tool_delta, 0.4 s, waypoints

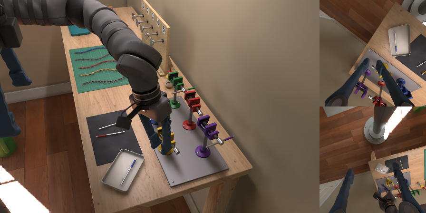R -250 313 354, 0 100 0, -24 0 97, 124. L 23 534 450, 22 97 -7, -70 21 69, 22. Camera 677, 3 66 75, 100 -4 0

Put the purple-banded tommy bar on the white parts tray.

R500500500 L411443503520506528500
